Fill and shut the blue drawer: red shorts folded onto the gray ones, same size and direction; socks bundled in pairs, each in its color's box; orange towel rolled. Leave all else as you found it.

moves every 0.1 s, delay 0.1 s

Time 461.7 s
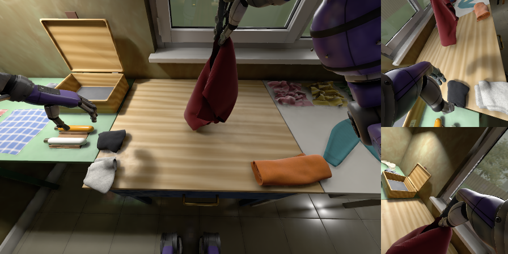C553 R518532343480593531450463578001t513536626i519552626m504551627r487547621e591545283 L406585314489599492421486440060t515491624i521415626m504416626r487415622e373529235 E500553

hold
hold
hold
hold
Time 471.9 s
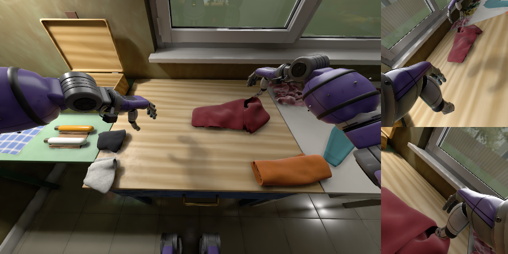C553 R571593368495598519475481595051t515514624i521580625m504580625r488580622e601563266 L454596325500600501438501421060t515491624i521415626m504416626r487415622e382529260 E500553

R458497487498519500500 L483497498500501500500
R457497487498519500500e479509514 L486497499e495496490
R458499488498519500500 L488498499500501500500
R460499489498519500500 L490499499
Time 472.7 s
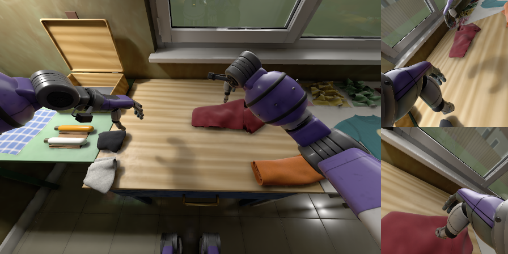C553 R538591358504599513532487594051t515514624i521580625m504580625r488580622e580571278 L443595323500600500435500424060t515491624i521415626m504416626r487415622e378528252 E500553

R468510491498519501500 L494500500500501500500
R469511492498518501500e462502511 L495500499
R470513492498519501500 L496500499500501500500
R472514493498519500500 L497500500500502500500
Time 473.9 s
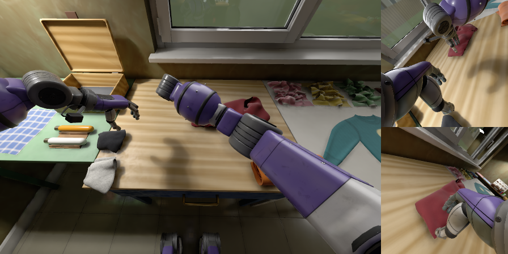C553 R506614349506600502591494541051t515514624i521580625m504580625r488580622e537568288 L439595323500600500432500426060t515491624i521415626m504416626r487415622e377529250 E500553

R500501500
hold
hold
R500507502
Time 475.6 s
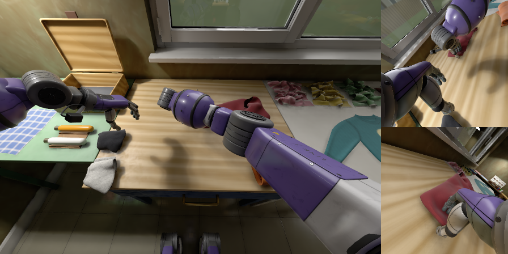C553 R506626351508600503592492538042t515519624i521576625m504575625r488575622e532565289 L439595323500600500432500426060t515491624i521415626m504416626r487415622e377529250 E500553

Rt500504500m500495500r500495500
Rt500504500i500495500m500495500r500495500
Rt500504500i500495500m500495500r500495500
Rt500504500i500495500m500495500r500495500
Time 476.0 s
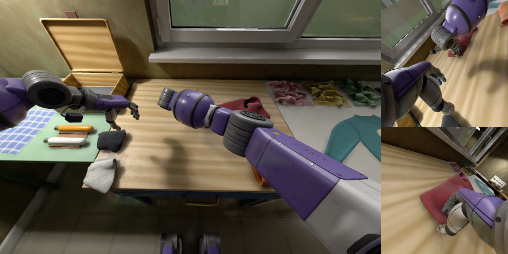C553 R506626351508600503592492538032t515523624i521570625m504569625r488569622e532565289 L439595323500600500432500426060t515491624i521415626m504416626r487415622e377529249 E500553

Rt500505500i500495500m500495500r500495500
Rt500505500i500495500m500495500r500495500
Rt500505500i500495500m500495500r500495500
Rt500505500i500495500m500494500r500495500
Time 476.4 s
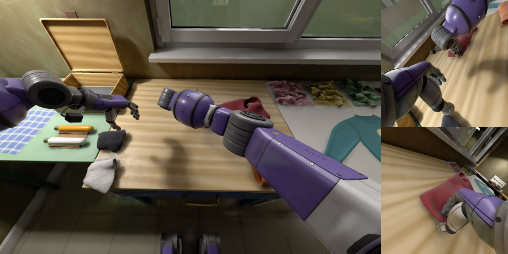C553 R506626351508600503592492538020t515528625i521564625m504562626r488563622e532565289 L439595323500600500432500426060t515491624i521415626m504416626r487415622e377529249 E500553

Rt500505500i500495500m500494500r500495500
Rt500505500i500495500m500494500r500495500
Rt500505500i500495500m500494500r500495500
Rt500505500i500494500m500494500r500495500
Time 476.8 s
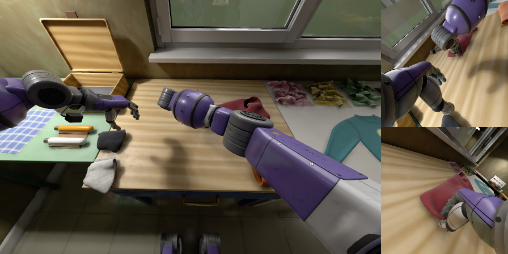C553 R506626351508600503592492538007t515534625i521558626m504555626r488556622e532565289 L439595323500600500432500426060t515491624i521415626m504416626r487415622e377529249 E500553

Rt500506500i500494500m500494500r500495500
Rt500506499i500493499m500494499r500494500
Rt500508499i500493498r500495500
Rt500509497
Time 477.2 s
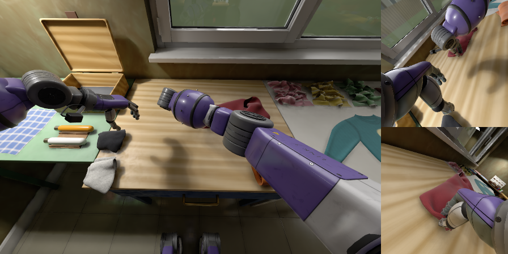C553 R506626351508600503592491538001t515536626i521553626m504550627r487549622e532565289 L439595323500600500432500426060t515491624i521415626m504416626r487415622e377529250 E500553

Rt501517495i499491497m501494497
Rt502524491i498486495m501491496
Rt502525490i498486494m501491495
Rt502526490i499486494
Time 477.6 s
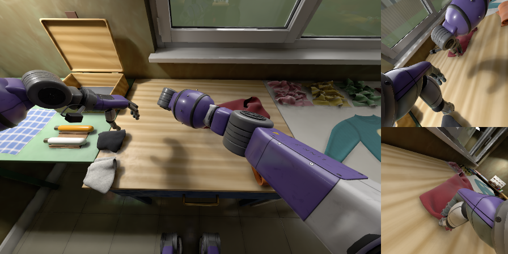C553 R506626351508600503592491538000t515537626i520552626m503550627r487547622e532565289 L439595323500600500432500426060t515491624i521415626m504416626r487415622e377529250 E500553

Ri500486494m501490495
hold
hold
hold
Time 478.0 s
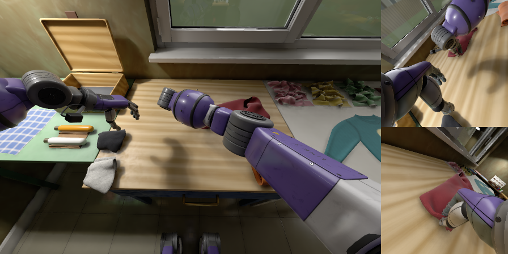C553 R506626351508600503592492538000t514538625i519552626m501550627r488547622e532565289 L439595323500600500432500426060t515491624i521415626m504416626r487415622e377529250 E500553

R501490499500498500500e508495504
R502478499500497500500e516488508
R504468500500495500500e521485510
R505463500500494500500m503493496e523485510
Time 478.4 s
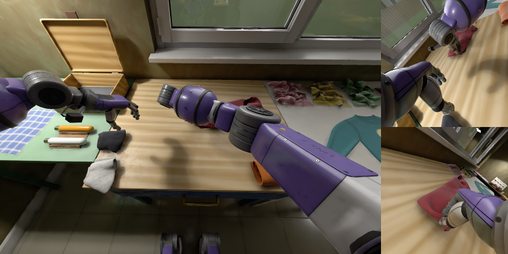C553 R506620351508600504591491541000t515539625i519553626m502548626r488547622e536563291 L439595323500600500432500426060t515491624i521415626m504416626r487415622e377529250 E500553

R507459500501491499500
R509460500501489498500
R511460501501487498500m501492496e528479507
R512463501502486498500e530473507
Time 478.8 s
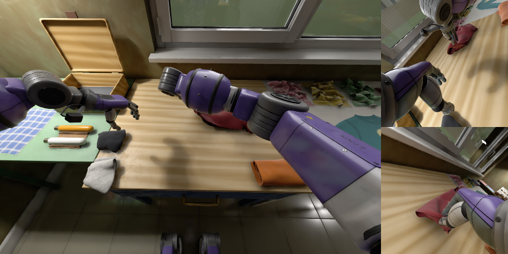C553 R510602351509599507584489554000t515539625i519553626m504549626r488547622e547556294 L439595323500600500432500426060t515491624i521415626m504416626r487415622e377529249 E500553

R515462500502486497500e531473505
R516463500501486497500e530477501
R517461500502485498500e531478499
R516462500502486498500e529479497
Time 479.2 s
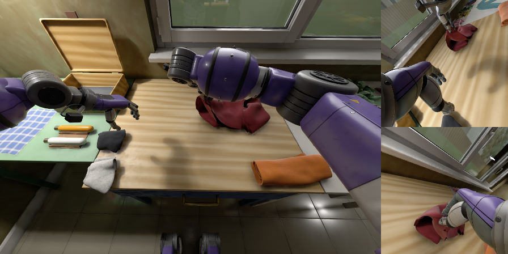C553 R516585351511599512569484570000t515539625i519553626m504549626r488547622e561545296 L439595323500600500432500426060t515491624i521415626m504416626r487415622e377529249 E500553

R516461501502486497500e528479495
R515461501502486497500e527478494
R515461499503485498500e528480492
R514462499504485499500e529482489
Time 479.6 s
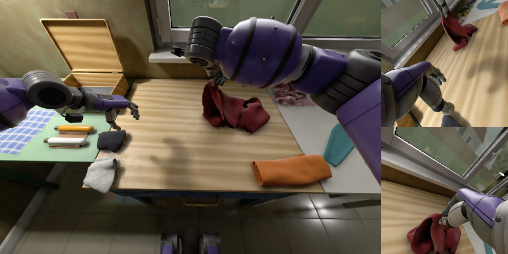C553 R523569351511598518552479583000t515539625i519553626m504549626r488547622e573536294 L439595323500600500432500426060t515491624i521415626m504416626r487415622e377529249 E500553

R515461498505485499500e528482487
R515462498505486499500e527483486
R515461497505486499500
R514460497504485499500
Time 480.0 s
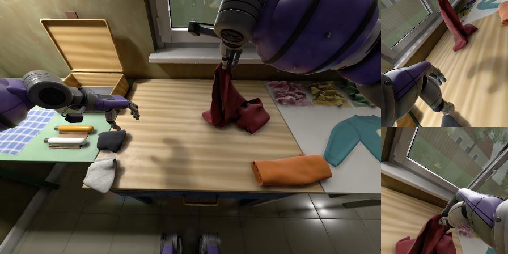C553 R530552351508596527532471590000t515539625i519553626m504549626r488547622e586528288 L439595323500600500432500426060t515491624i521415626m504416626r487415622e377529250 E500553

R513460497504485498500
R511462496505486498500
R508461496505487499500
R507460497505487500500
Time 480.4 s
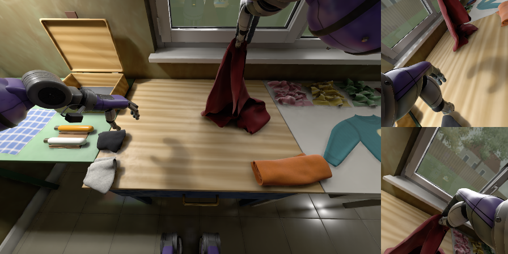C553 R535534349504593535510464593000t515539625i519553626m504549626r488547622e596523281 L439595323500600500432500426060t515491624i521415626m504416626r487415622e377529249 E500553

R506459497506489501500
R506460497506491501500
R505460496506491500500
R504459496506491501500
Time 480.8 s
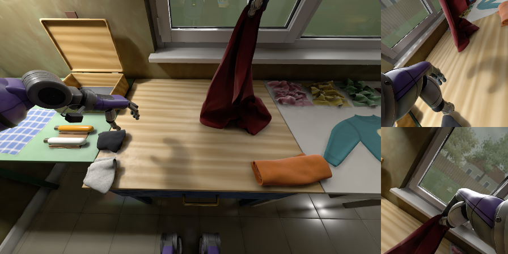C553 R537517348497590543496457590000t515539625i519553626m504549626r488547622e600519277 L439595323500600500432500426060t515491624i521415626m504416626r487415622e377529249 E500553

R503459496506491501500
R503461497505492501500e502486494
R502467497505493501500e501487495
R501477497504495500500e499494499
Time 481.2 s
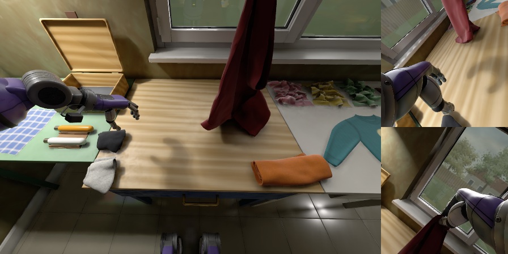C553 R538499347491586550485449585000t516539625i519553626m504549626r488547622e602514274 L439595323500600500432500426060t515491624i521415626m504416626r487415622e377529249 E500553

R501487499e499497500
hold
hold
hold
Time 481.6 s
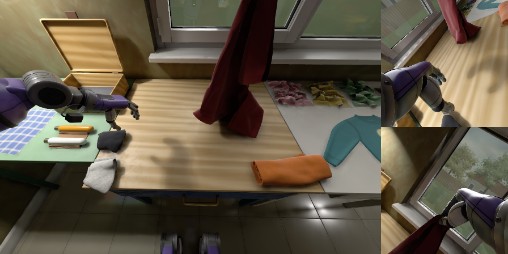C553 R538495347489585552482447583000t516539625i519553626m504549626r488547622e602512273 L439595323500600500432500426060t515491624i521415626m504416626r487415622e377529249 E500553

hold
hold
hold
hold
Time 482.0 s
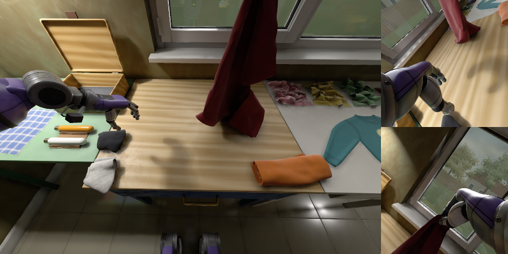C553 R538495347489585552482447583000t516539625i519553626m504549626r488547622e602512273 L439595323500600500432500426060t515491624i521415626m504416626r487415622e377529250 E500553

hold
hold
hold
hold
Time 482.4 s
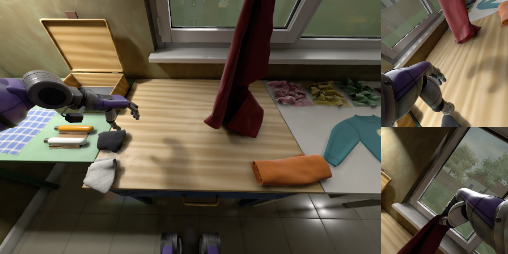C553 R538495347489585552482447583000t516539625i519553626m504549626r488547622e602512273 L439595323500600500432500426060t515491624i521415626m504416626r487415622e377529250 E500553

hold
hold
hold
hold
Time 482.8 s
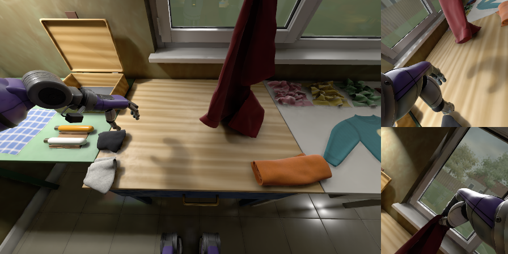C553 R538495347489585552482447583000t516539625i519553626m504549626r488547622e602512273 L439595323500600500432500426060t515491624i521415626m504416626r487415622e377529250 E500553

hold
hold
hold
hold
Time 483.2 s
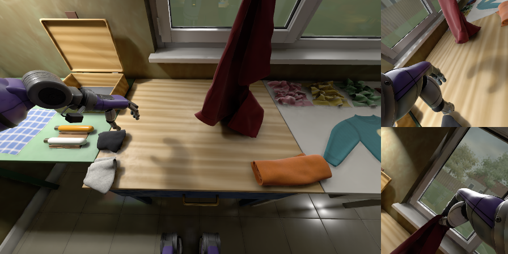C553 R538495347489585552482447583000t516539625i519553626m504549626r488547622e602512273 L439595323500600500432500426060t515491624i521415626m504416626r487415622e377529250 E500553

hold
hold
hold
hold
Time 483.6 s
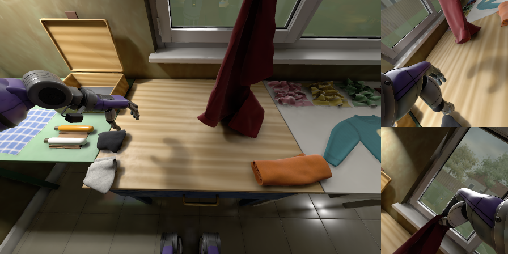C553 R538495347489585552482447583000t516539625i519553626m504549626r488547622e602512273 L439595323500600500432500426060t515491624i521415626m504416626r487415622e377529250 E500553

hold
hold
hold
hold
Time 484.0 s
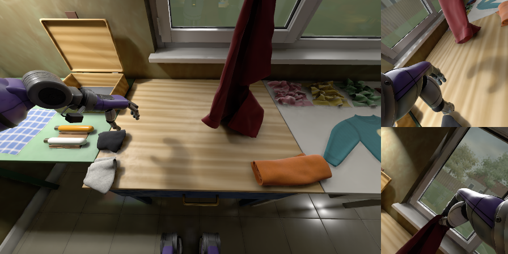C553 R538495347489585552482447583000t516539625i519553626m504549626r488547622e602512273 L439595323500600500432500426060t515491624i521415626m504416626r487415622e377529250 E500553

hold
hold
hold
hold
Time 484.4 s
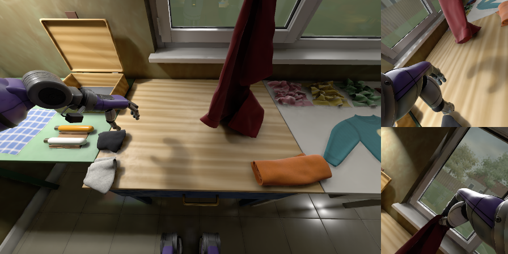C553 R538495347489585552482447583000t516539625i519553626m504549626r488547622e602512273 L439595323500600500432500426060t515491624i521415626m504416626r487415622e377529250 E500553

hold
hold
hold
hold
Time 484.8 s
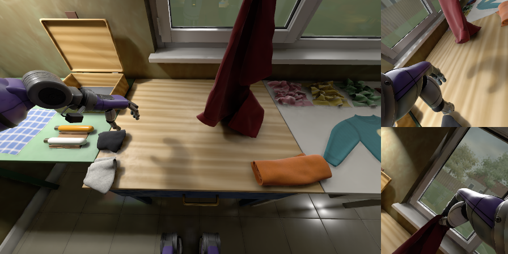C553 R538495347489585552482447583000t516539625i519553626m504549626r488547622e602512273 L439595323500600500432500426060t515491624i521415626m504416626r487415622e377529250 E500553

hold
hold
hold
hold
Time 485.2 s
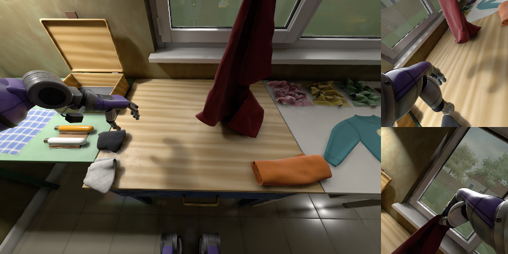C553 R538495347489585552482447583000t516539625i519553626m504549626r488547622e602512273 L439595323500600500432500426060t515491624i521415626m504416626r487415622e377529250 E500553

hold
hold
hold
hold
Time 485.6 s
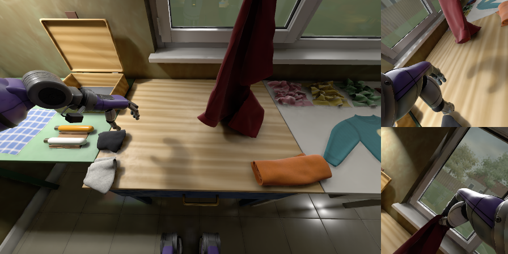C553 R538495347489585552482447583000t516539625i519553626m504549626r488547622e602512273 L439595323500600500432500426060t515491624i521415626m504416626r487415622e377529250 E500553

hold
hold
hold
hold
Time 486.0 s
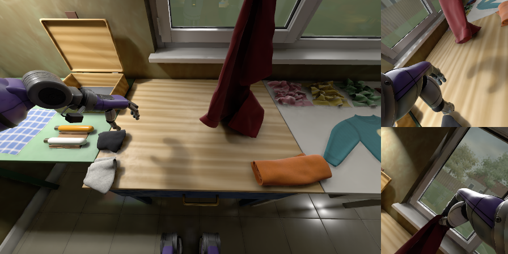C553 R538495347489585552482447583000t516539625i519553626m504549626r488547622e602512273 L439595323500600500432500426060t515491624i521415626m504416626r487415622e377529250 E500553

hold
hold
hold
hold
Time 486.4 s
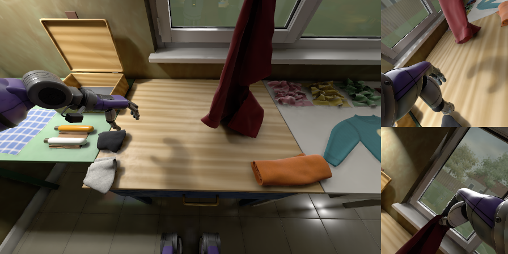C553 R538495347489585552482447583000t516539625i519553626m504549626r488547622e602512273 L439595323500600500432500426060t515491624i521415626m504416626r487415622e377529250 E500553

hold
hold
hold
hold
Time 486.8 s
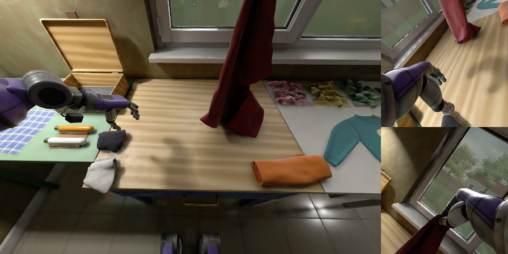C553 R538495347489585552482447583000t516539625i519553626m504549626r488547622e602512273 L439595323500600500432500426060t515491624i521415626m504416626r487415622e377529250 E500553

hold
hold
hold
hold
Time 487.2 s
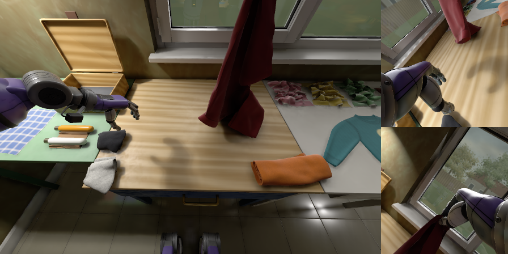C553 R538495347489585552482447583000t516539625i519553626m504549626r488547622e602512273 L439595323500600500432500426060t515491624i521415626m504416626r487415622e377529250 E500553

hold
hold
hold
hold
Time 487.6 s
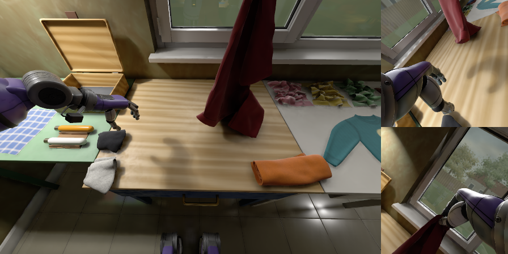C553 R538495347489585552482447583000t516539625i519553626m504549626r488547622e602512273 L439595323500600500432500426060t515491624i521415626m504416626r487415622e377529250 E500553

hold
hold
hold
hold
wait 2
